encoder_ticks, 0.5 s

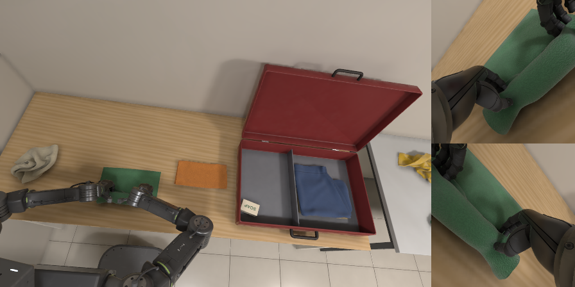R joints 46 36 -82 106 29 -74 70, 431 -87 815, -25 -2 -97, 96 8 -25, 21, tips 13 23 104, 17 56 105, 4 57 105, -11 56 102, -23 56 92. L joints 51 34 -88 106 31 -73 73, 430 74 815, -25 3 -97, -96 10 25, 19, tips 14 -24 105, 18 -55 105, 3 -56 106, -11 -55 103, -23 -57 92. Torso joints 788. Base. Camera 181 -328 1965, 45 -7 -89, 7 -99 12
2569,2456,1120,3259,2383,1204,2841,21,13,23,104,17,56,105,4,57,105,-11,56,102,-23,56,92,2625,2436,1050,3251,2403,1219,2884,19,14,-24,105,18,-55,105,3,-56,106,-11,-55,103,-23,-57,92,788,0,0,2048

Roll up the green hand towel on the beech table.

2507,2494,1076,3339,2060,1245,2988,42,12,9,104,17,64,106,3,63,105,-11,63,102,-23,65,92,2552,2471,1020,3332,2066,1233,3022,39,10,-10,104,17,-63,105,3,-62,106,-11,-63,103,-24,-65,92,787,0,0,2048
